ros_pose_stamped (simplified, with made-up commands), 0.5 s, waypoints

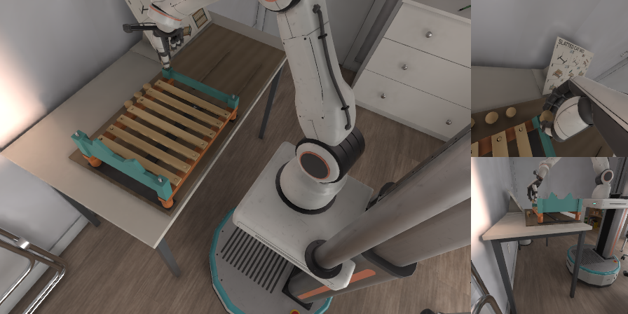R 720 -170 939, 0 1 -100, 74 -67 -1, 24, tips 21 44 177, 34 88 178, 9 89 178, -14 58 91, -30 56 82. Base. Camera 82 421 1617, 24 -48 -84, -83 -55 8
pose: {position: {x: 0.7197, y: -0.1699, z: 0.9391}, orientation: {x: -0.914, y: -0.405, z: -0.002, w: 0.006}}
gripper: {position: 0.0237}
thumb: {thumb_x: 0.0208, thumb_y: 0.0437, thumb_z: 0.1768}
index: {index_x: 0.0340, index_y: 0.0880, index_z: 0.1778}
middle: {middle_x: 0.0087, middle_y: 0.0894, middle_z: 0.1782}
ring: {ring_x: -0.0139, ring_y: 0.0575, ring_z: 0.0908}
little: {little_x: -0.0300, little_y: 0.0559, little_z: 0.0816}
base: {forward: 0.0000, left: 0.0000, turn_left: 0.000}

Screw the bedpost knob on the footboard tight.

pose: {position: {x: 0.7219, y: -0.1718, z: 0.9401}, orientation: {x: -1.000, y: 0.003, z: -0.003, w: 0.005}}
gripper: {position: 0.0087}
thumb: {thumb_x: 0.0229, thumb_y: 0.0578, thumb_z: 0.1727}
index: {index_x: 0.0329, index_y: 0.0810, index_z: 0.1757}
middle: {middle_x: 0.0086, middle_y: 0.0822, middle_z: 0.1757}
ring: {ring_x: -0.0138, ring_y: 0.0585, ring_z: 0.0831}
little: {little_x: -0.0297, little_y: 0.0578, little_z: 0.0751}
base: {forward: 0.0000, left: -0.0001, turn_left: 0.000}
